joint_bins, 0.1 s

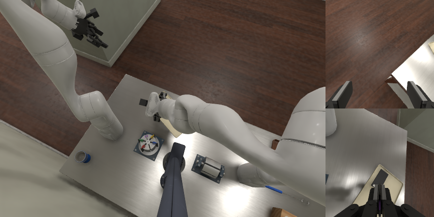R joints 114 30 38 125 27 0 -14, 197 148 975, 36 44 -82, 91 3 41, 3. L joints -38 19 17 112 -43 67 126, 412 489 1067, 37 -44 -82, -74 -67 2, 85. Camera -102 19 1644, 40 13 -91, 31 -95 0

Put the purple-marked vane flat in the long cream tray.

128 133 136 134 134 109 138 0 128 128 128 128 128 128 128 255
